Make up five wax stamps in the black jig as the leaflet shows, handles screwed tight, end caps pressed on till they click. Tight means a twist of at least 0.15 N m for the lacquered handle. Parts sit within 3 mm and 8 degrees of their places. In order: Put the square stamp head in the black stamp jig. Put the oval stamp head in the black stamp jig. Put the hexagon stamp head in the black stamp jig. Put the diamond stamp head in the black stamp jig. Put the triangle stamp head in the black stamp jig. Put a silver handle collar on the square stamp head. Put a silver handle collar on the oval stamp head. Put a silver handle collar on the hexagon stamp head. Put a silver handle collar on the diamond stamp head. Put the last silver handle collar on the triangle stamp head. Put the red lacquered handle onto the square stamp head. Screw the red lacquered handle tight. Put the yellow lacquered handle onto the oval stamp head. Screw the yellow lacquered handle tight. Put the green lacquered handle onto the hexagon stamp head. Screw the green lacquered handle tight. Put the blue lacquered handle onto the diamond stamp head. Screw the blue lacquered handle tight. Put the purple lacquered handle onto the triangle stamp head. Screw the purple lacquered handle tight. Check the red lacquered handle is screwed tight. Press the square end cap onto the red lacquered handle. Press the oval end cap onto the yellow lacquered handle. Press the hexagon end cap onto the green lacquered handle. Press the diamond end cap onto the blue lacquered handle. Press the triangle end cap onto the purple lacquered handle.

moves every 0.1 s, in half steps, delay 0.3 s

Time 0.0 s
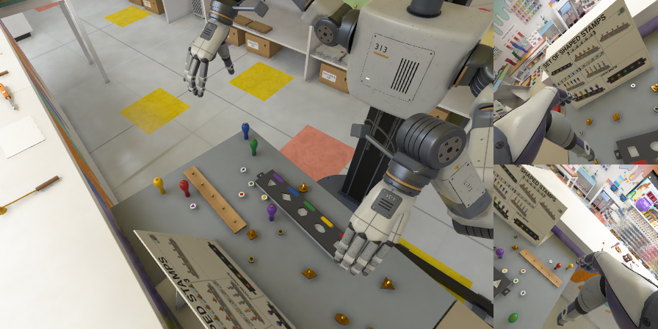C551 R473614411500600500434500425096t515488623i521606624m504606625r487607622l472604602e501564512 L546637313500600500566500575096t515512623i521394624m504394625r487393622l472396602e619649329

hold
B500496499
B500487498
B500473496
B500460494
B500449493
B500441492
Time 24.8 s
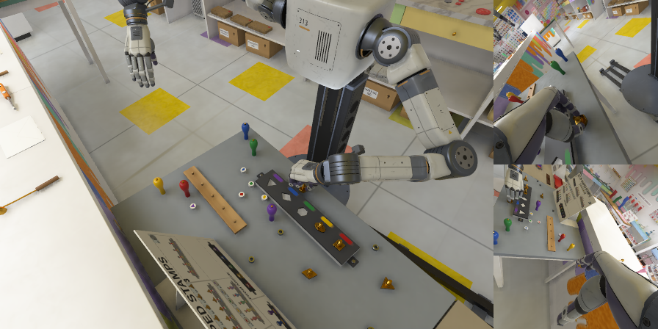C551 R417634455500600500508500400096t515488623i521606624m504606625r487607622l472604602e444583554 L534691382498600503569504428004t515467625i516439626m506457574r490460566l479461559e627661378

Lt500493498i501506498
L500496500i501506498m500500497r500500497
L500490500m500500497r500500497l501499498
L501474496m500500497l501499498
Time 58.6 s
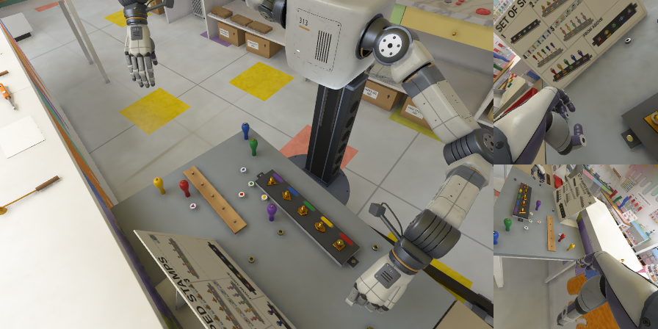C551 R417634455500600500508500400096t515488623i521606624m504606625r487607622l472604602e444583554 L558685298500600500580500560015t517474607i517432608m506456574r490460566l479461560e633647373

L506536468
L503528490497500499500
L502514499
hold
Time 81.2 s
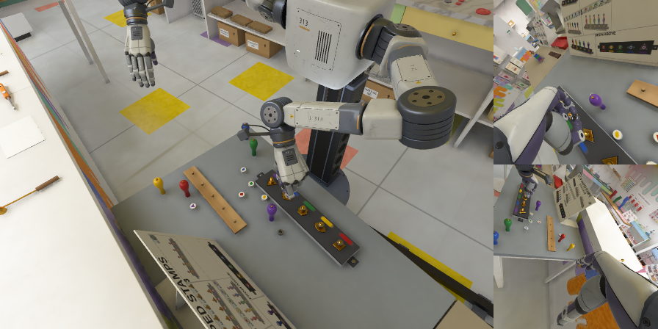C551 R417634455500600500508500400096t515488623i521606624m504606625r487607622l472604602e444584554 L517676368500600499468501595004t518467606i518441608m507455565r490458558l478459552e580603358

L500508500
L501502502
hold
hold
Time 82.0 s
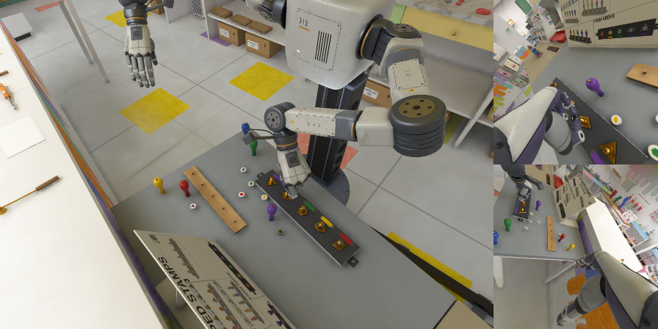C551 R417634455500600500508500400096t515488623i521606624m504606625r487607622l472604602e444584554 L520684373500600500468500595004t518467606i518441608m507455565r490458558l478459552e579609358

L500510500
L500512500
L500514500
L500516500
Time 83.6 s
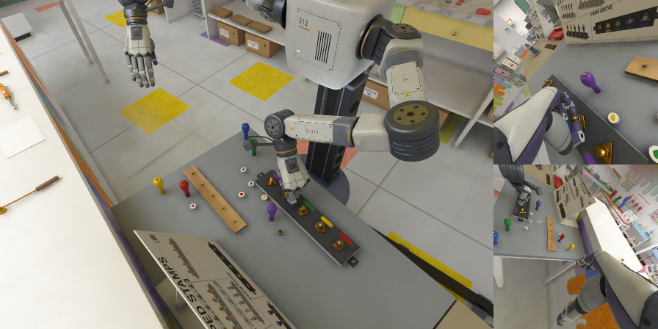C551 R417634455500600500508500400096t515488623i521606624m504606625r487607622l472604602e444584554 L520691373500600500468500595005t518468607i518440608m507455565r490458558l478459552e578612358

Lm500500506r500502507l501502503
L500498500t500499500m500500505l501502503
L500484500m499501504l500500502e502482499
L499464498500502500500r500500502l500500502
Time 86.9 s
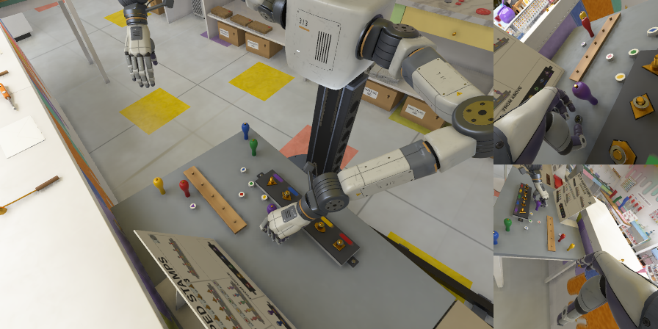C551 R417634455500600500508500400096t515488623i521606624m504606625r487607622l472604602e444584554 L514696345500600500599500514015t517474607i517432608m506457574r490460566l478461560e610611358

hold
L500500500t500499500i500502500
Lt500495500i500505500
hold
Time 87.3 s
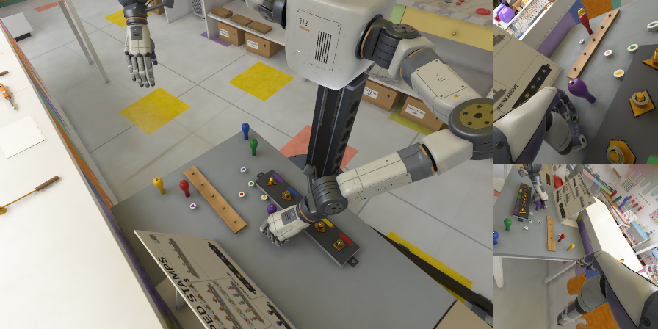C551 R417634455500600500508500400096t515488623i521606624m504606625r487607622l472604602e444584554 L514698345500600500599500514015t517474607i517432608m506457574r490460566l478461560e610612357

Li501505500
Li501505500
Lt501499500i501505500
Lt500498500i500505500
Lt500497500i500505500
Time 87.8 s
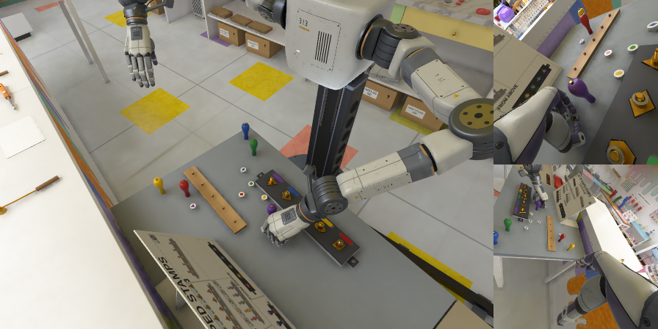C551 R417634455500600500508500400096t515488623i521606624m504606625r487607622l472604602e444584554 L514698345500600500599500514007t517469607i518437608m506457574r490460566l478461560e610612357

Lt500500499i500501499
Lt501498498i501503498m500499499r500499498l501499498
Lt501497497i501504497m501500497r500500497
L500496500t500496498l501500497
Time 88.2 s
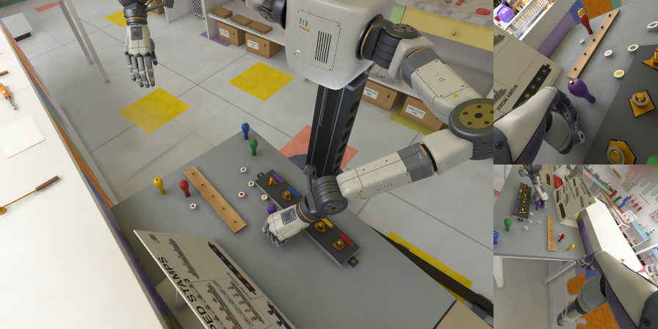C551 R417634455500600500508500400096t515488623i521606624m504606625r487607622l472604602e444584554 L514698345500600500599500514004t517468607i518442609m506457574r490460566l478461560e610612357

L500490500i501505498m500500497r500500497l500500497
L500476500m500500497r500500497
L500462500m500500497r500500497l500500498
L499438509m500500497r500500497l500499498
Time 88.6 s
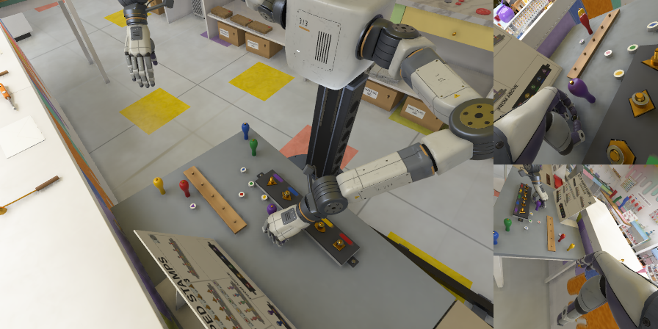C551 R417634455500600500508500400096t515488623i521606624m504606625r487607622l472604602e444584554 L514698345500600500599500514003t518467606i519441608m507457571r490460563l479461557e610612357

L497412520e519464506
L495410546m500500497r500499498l500499498
L493424575
L491454593
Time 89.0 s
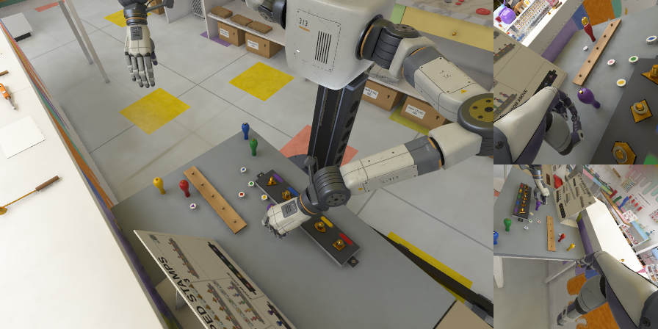C551 R417634455500600500508500400096t515488623i521606624m504606625r487607622l472604602e444584554 L514688346499600500599501514003t518467606i519441608m506457567r490460560l479460554e613609358

L490482597t500498499m500499499r499499499l500499499
L488498602
L490506601e466494495
L491520593
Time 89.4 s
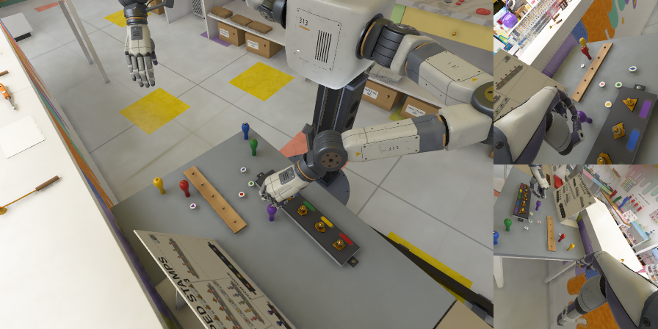C551 R417634455500600500508500400096t515488623i521606624m504606625r487607622l472604602e444583554 L512674361499600499599501514003t518467606i519441608m506457565r490459558l478459553e615603359

L493540575
L496548548502500499500
L497544522
L499528504
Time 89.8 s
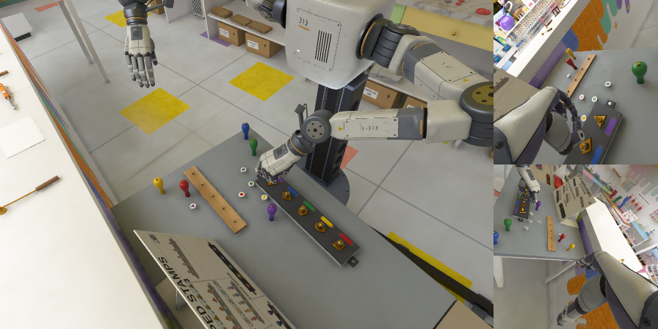C551 R417634455500600500508500400096t515488623i521606624m504606625r487607622l472604602e444583554 L510677381500600499599500514004t518467606i519441608m506456564r490459557l478458552e609602358

hold
hold
hold
hold
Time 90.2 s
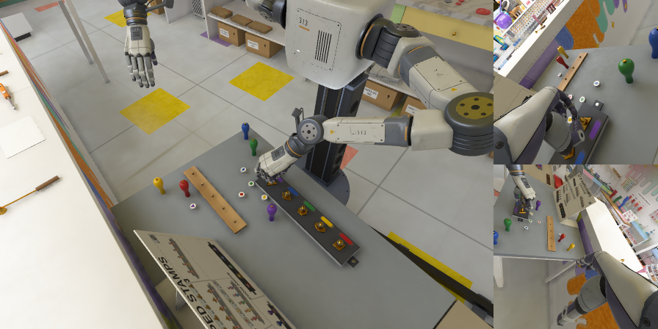C551 R417634455500600500508500400096t515488623i521606624m504606625r487607622l472604602e444583554 L509685386500600500599500514004t518467606i519441608m506456564r490459557l478458552e605607357

L497504499
L497508499
L497510499
L500508500
L500510500
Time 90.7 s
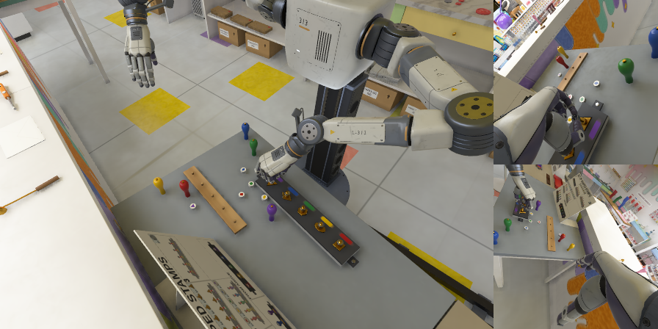C551 R417634455500600500508500400096t515488623i521606624m504606625r487607622l472604602e444583554 L509685386500600500599500514004t518467606i519441608m506456564r490459557l478458552e605608357

L500512500
L500514500
L500514500
L500514500
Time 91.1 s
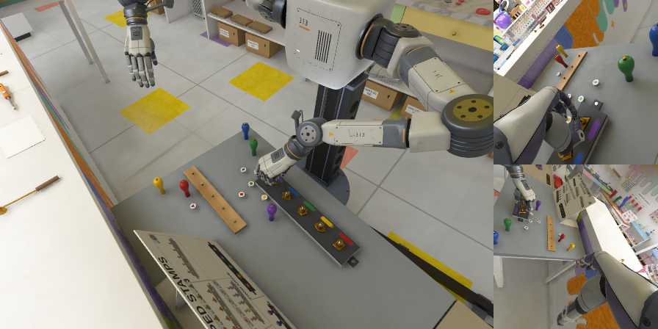C551 R417634455500600500508500400096t515488623i521606624m504606625r487607622l472604602e444583554 L509687386500600500599500514004t518467606i519441608m506456564r490459557l478458552e604609357

L500512500
L500508500
hold
hold
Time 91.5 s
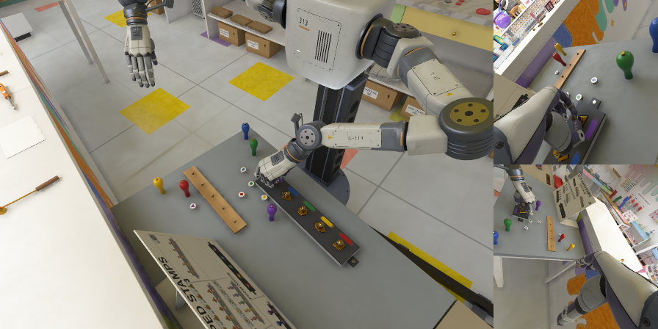C551 R417634455500600500508500400096t515488623i521606624m504606625r487607622l472604602e444583554 L509690386500600500599500514004t518467606i519441608m506456564r490459557l478458552e604611357

Li500504498r500499500
Lt500499500i500502499
Lt500501500i500499500r500501500
Lt500504500i500497500r500501500
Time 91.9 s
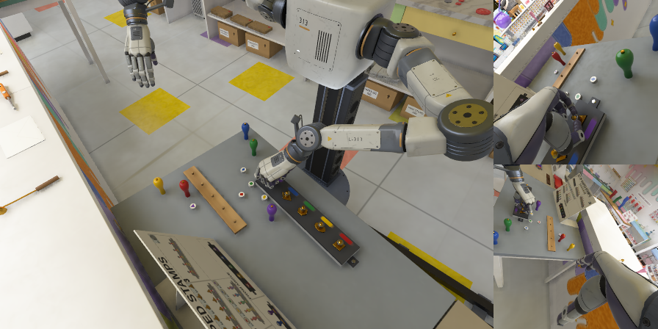C551 R417634455500600500508500400096t515488623i521606624m504606625r487607622l472604602e444583554 L509690386500600500599500514004t518467606i519441608m506456564r490459557l478458552e603611357

Lt500505500i500495500
Lt499508500i499491499m500501504r500500502l500500502
Lt500504500i499493499m500500506r500499504l501502505
Lt500501500i499496500m500500506r500501506
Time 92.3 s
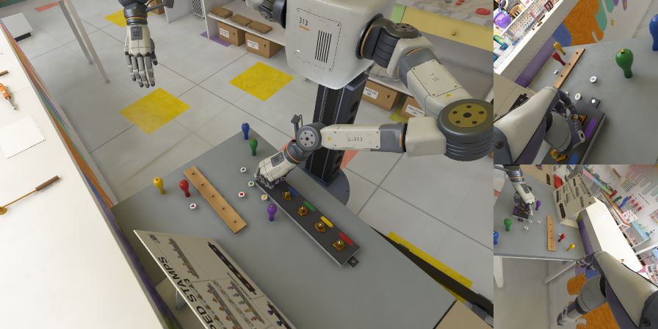C551 R417634455500600500508500400096t515488623i521606624m504606625r487607622l472604602e444583554 L509691386500600500599500514006t518468606i519440608m506456564r490459557l478459552e603611357

L500496500t500499500i499500500m500500506r500500504l500501502
L500484500l500500502e496482501
L500472500r500500502e503476501
L500466500m500500501r500500502l501501503
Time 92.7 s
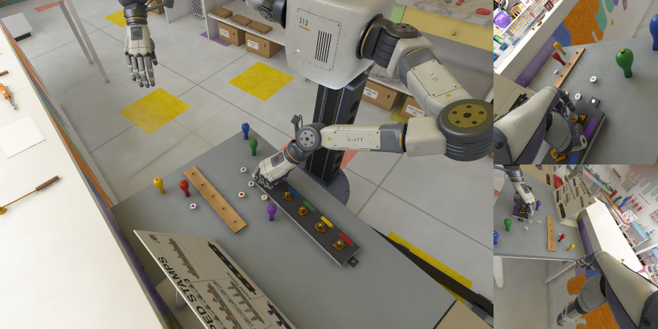C551 R417634455500600500508500400096t515488623i521606624m504606625r487607622l472604602e444583554 L509691386500600500599500514016t518475606i518432608m506456570r490459561l479460556e603611357

L500466500l500500502
L500478500r500500501l500500501
L500492500
hold
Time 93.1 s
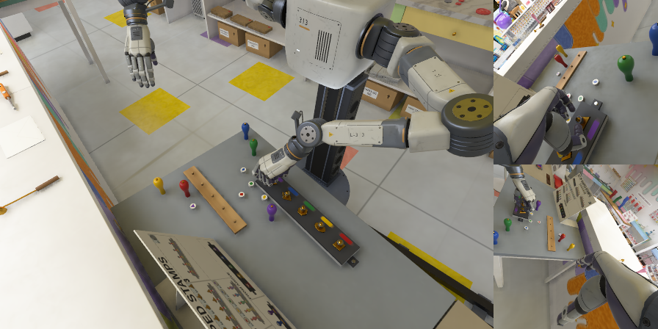C551 R417634455500600500508500400096t515488623i521606624m504606625r487607622l472604602e444583554 L509686386500600500599500514015t517474606i517432608m506457574r490459565l478461558e604608357

hold
Lt500501501i500499502m500500501
Lt500506509i500491511m499499512
Lt500519517i500477517m498485535
Lt499530516i504468514m499463547
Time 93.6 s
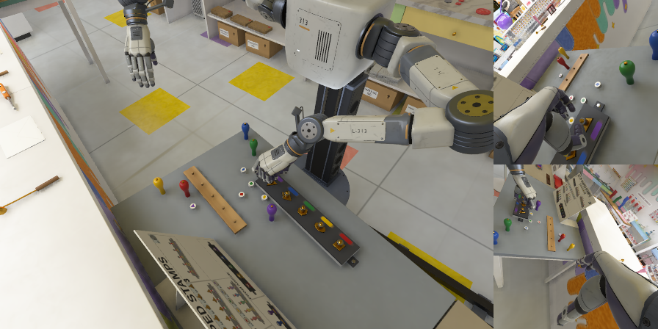C551 R417634455500600500508500400096t515488623i521606624m504606625r487607622l472604602e444583554 L509683386500600500599500514014t517474606i517432608m506457574r490459565l478461559e605606357

Lt501531507i505476505m501443537
Lt498519500i506489500m502457518
Lt498510498i504495499m501472502
Lm500488499
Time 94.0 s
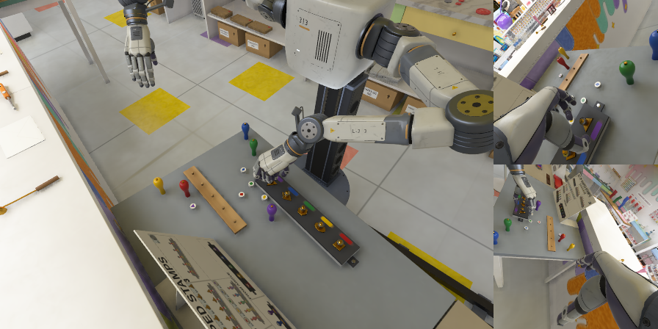C551 R417634455500600500508500400096t515488623i521606624m504606625r487607622l472604602e444583554 L509683386500600500599500514065t517498625i519402626m505434617r490459565l478461559e605606357

Lm500493499
hold
L500494500t500488502i500508501m500509500
L500476500i500512501m500512500
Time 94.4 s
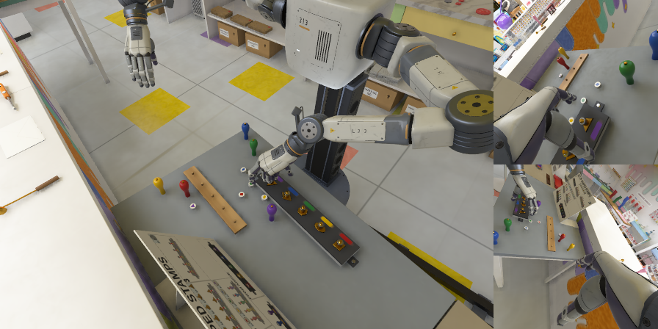C551 R417634455500600500508500400096t515488623i521606624m504606625r487607622l472604602e444583554 L509683386500600500599500514096t515513623i524396625m506395625r490459565l478461559e605606357

L491456499t500485501m500512500
L471434498t500490500i500504498m500512500
L443430495t500491500i500505499m500512500
L413452493t500489500i500509500m500512500e419460506
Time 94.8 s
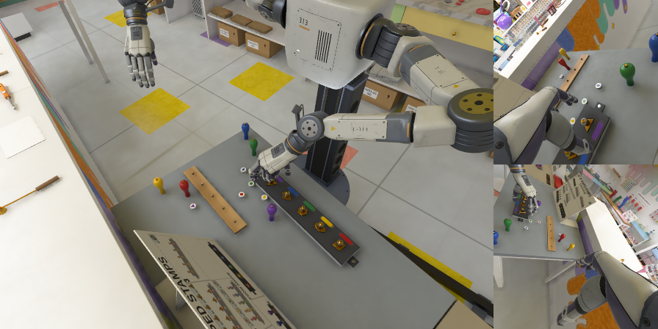C551 R417634455500600500508500400096t515488623i521606624m504606625r487607622l472604602e444583554 L509681386500600500599500514086t515504625i523404627m506402625r490459565l478461559e605605357

L391480492t500489500i500511500m500512500
L382496491t500491500i500510500m500505500
L381500490t500498500i500503500m500505500
L383500489t500498500i500505500
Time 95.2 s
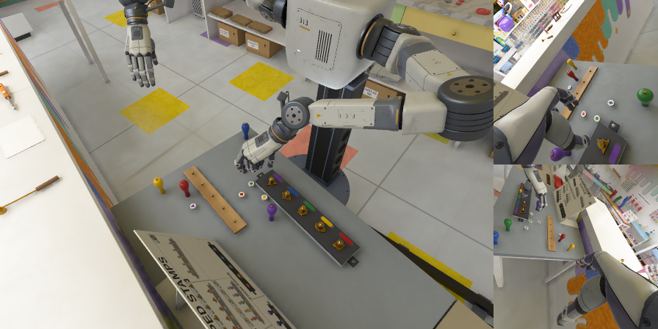C551 R417634455500600500508500400096t515488623i521606624m504606625r487607622l472604602e444583554 L495669384500600500599500514058t515489625i523415626m506418625r490459565l478461559e596598358

L384500491t500498499i500503499m500503499e396510529
L381500490t500500499m500501500e400510536
L383504489t500499500i500501500
L395506491
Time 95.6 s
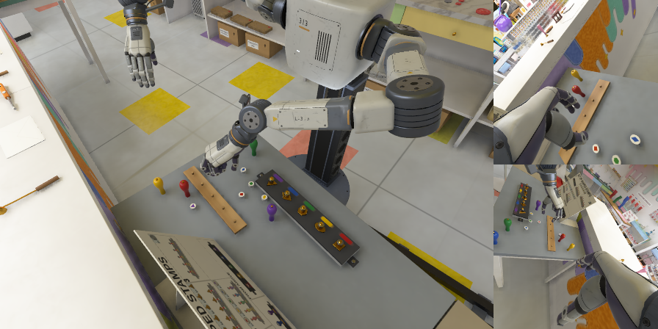C551 R417634455500600500508500400096t515488623i521606624m504606625r487607622l472604602e444583554 L471668382501600500599499514045t515484625i523423626m506424625r490459565l478461559e574598361

L414510493
L449520493
L477524495
L494516496
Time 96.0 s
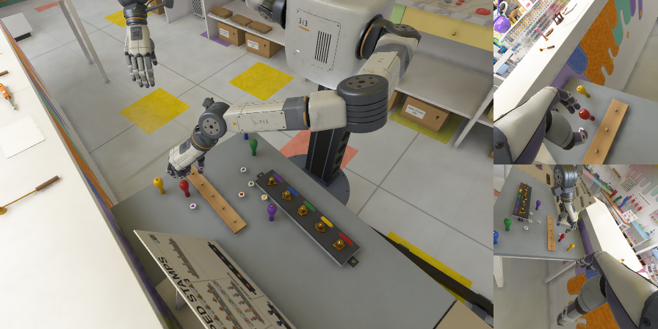C551 R417634455500600500508500400096t515488623i521606624m504606625r487607622l472604602e444584554 L450669380501600501599499514043t515483624i523424625m506425625r490459565l478461559e553602369

hold
hold
hold
L502512499
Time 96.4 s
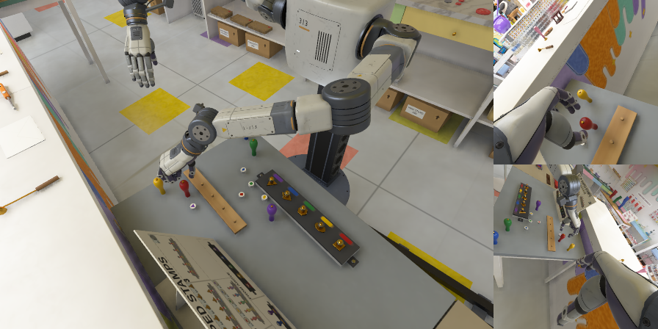C551 R417634455500600500508500400096t515488623i521606624m504606625r487607622l472604602e444584554 L442672379500600500599500514042t515482625i523425626m506425625r490459565l478461559e547606372

L502524499
L503536501
L500538500e495510504
L500532500e495506504
L500520500e496508501
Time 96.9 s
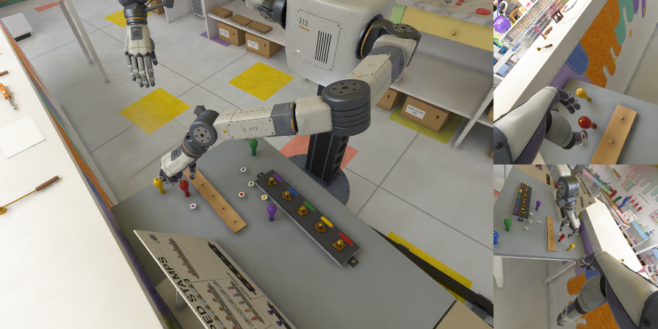C551 R417634455500600500508500400096t515488623i521606624m504606625r487607622l472604602e444584554 L443675379500600500599500514042t515482625i523425626m506425625r490459565l478461559e547608372

L500510500e500506500
Le500504500
hold
hold
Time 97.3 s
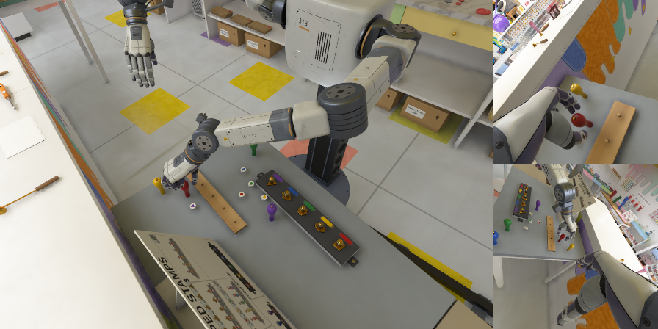C551 R417634455500600500508500400096t515488623i521606624m504606625r487607622l472604602e444583554 L443681379500600500599500514042t515482625i523425626m506425625r490459565l478461559e546610373

Lt500495500i500506500m500505500
hold
Lt500495500i500506500m500505500
Lt500495500i500506500m500505500
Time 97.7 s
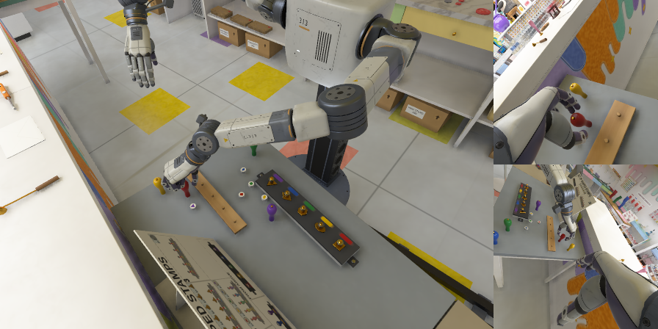C551 R417634455500600500508500400096t515488623i521606624m504606625r487607622l472604602e444583554 L443682379500600500599500514042t515482625i523425626m506425625r490459565l478461559e546610373

Lt499495500i500506500m500505500
Lt499495500i500506500m500505500
Lt500495500i500506500m500505500
Lt500499500m500503500
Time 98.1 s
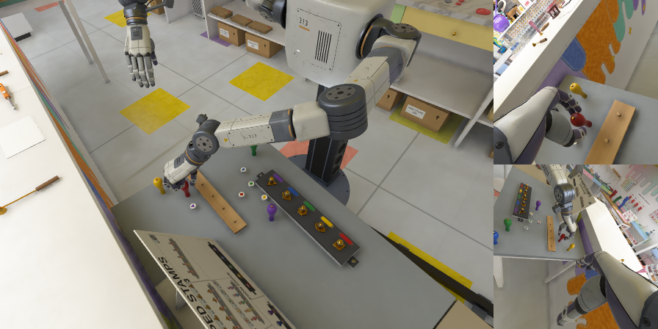C551 R417634455500600500508500400096t515488623i521606624m504606625r487607622l472604602e444583554 L443682379500600500599500514028t516476625i523433626m506432626r490459565l478461559e546610373

Lt501494498i500503499m500502499
Lt501488497i499504498m500504498r500500498l501500498
Lt502483495i499505497m500506497r500500497
L500496500i499506498l501499497
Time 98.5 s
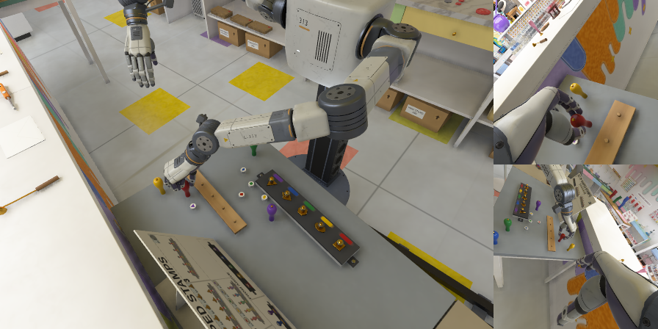C551 R417634455500600500508500400096t515488623i521606624m504606625r487607622l472604602e444583554 L443682379500600500599500514023t515474625i524438626m506436626r490459565l478461559e546610373

L500490500t501484496i499508498m500508497r500500497
L500474500r500500497l501500498
L502456499500498500500m500509497l500500498
L511430496500490500500r500500497l500500498
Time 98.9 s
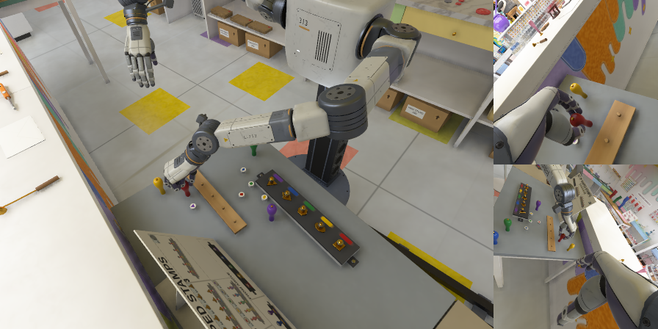C551 R417634455500600500508500400096t515488623i521606624m504606625r487607622l472604602e444583554 L443681379500600500599500514020t515471624i524437625m506435625r490459563l479460557e546610373

L526410491500482500500t501484495l500500498e530432489
L553408477500462500500r500499497l500499498e545420484
L578428468499446498500l500499498e559426481
L590462461499436498500e560442483
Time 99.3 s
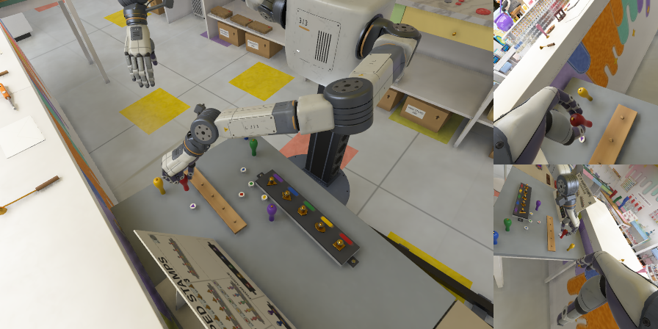C551 R417634455500600500508500400096t515488623i521606624m504606625r487607622l472604602e444583554 L444670379500600500598500519020t515471624i524438625m506435626r490459559l479460554e548606372

L593486458500432500500r500499498l500499498e555454487
L595500457502430499500
L595502457501430497500
L595502457499430498500
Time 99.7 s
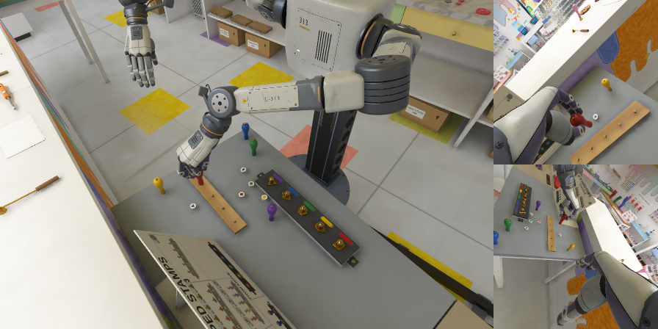C551 R417634455500600500508500400096t515488623i521606624m504606625r487607622l472604602e444583554 L460657372500600499584501555020t515471624i524438626m507435626r490459557l478459552e559590368

L596502459499430498500e534482494
L598502458499430498500e532484495
L596502459501430497500e532488495
L595502457501430497500e531494493
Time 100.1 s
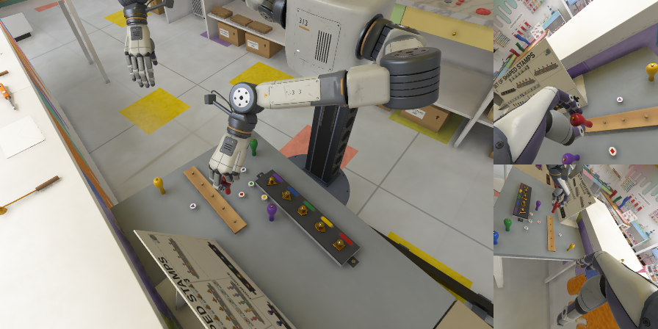C551 R417634455500600500508500400096t515488623i521606624m504606625r487607622l472604602e444583554 L480657363499600500546501589020t515471624i524438626m507435626r490458556l478458551e569585366

L595502457501430497500e533498492
L597502457501430497500e535502492
L596502459501430497500e537506491
L598502458501430497500e539506490
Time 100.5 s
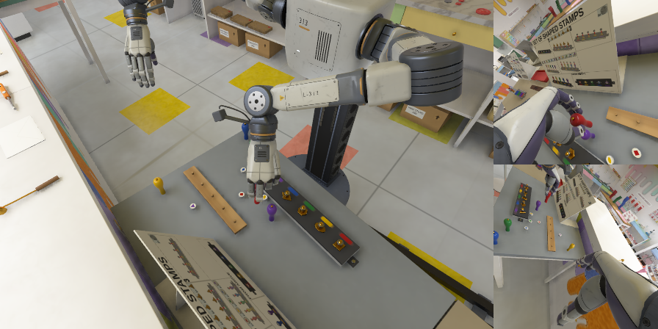C551 R417634455500600500508500400096t515488623i521606624m504606625r487607622l472604602e444583554 L498657356499600500504500600020t515471624i524438626m507435626r490458556l478458551e577583364

L597504457501430497500e542506491
L597502457499428498500
L598502458499428498500
L596504459501430497500
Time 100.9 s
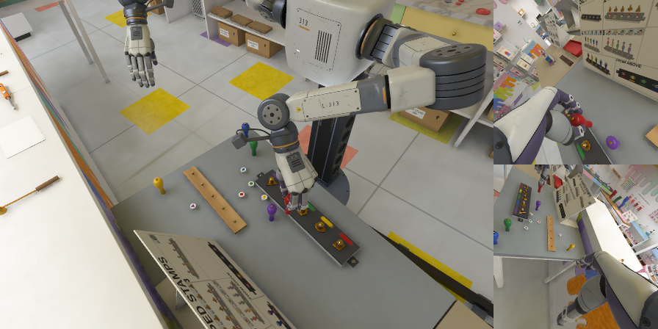C551 R417634455500600500508500400096t515488623i521606624m504606625r487607622l472604602e444583554 L518657348499600500456500590020t515471624i524438626m507435626r490458556l478458551e585583362

L594510460502432499500
L581528465502442499500
L562546471499456498500e523524494
L534548483499474498500e507518495
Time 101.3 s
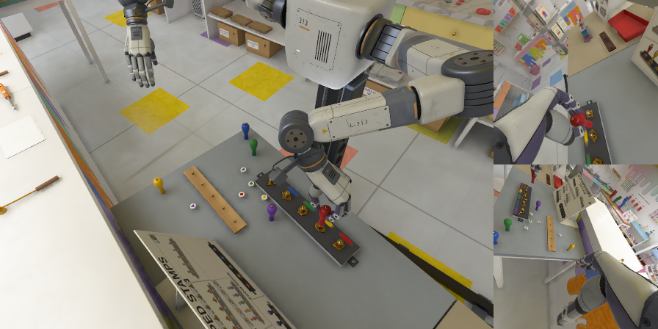C551 R417634455500600500508500400096t515488623i521606624m504606625r487607622l472604602e444583554 L541658338500600500414500551020t515471624i524438626m507435626r490458556l478458551e596586361

L512538493
L502520499
L500506500500500500500
hold
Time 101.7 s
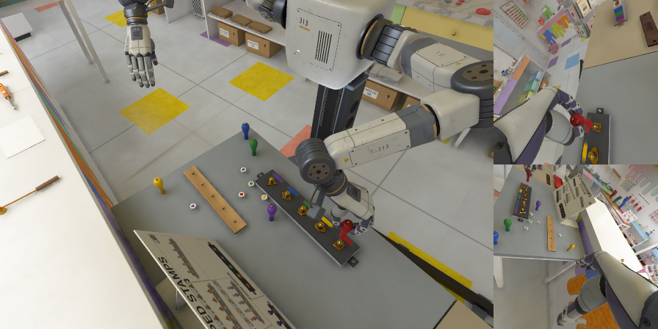C551 R417634455500600500508500400096t515488623i521606624m504606625r487607622l472604602e444583554 L552666333500600500403500526020t515471624i524438626m507435626r490458556l478458551e602591359

hold
L499506498504500499500
L499512496508500497500t502485496m499510496r499499500
L499512498
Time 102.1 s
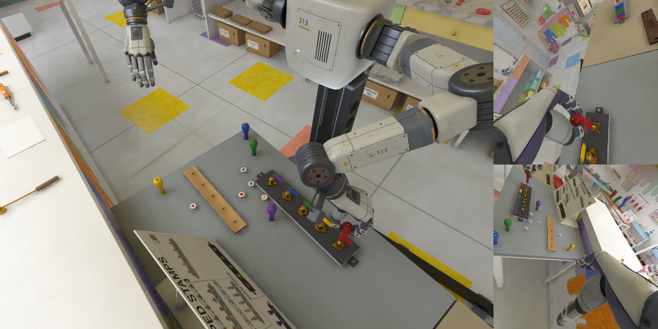C551 R417634455500600500508500400096t515488623i521606624m504606625r487607622l472604602e444583554 L552668333500600500403500526020t515471624i524438626m507435626r490458556l478458551e601592359

L499508498
L500506500
L500506500
L500506500
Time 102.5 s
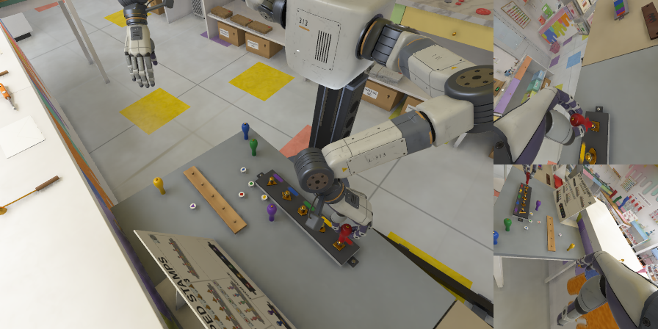C551 R417634455500600500508500400096t515488623i521606624m504606625r487607622l472604602e444583554 L552670333501600503403501525020t516471624i524438626m506436625r490457556l478458551e600593359

hold
hold
L500500500
L500494500
L500490500
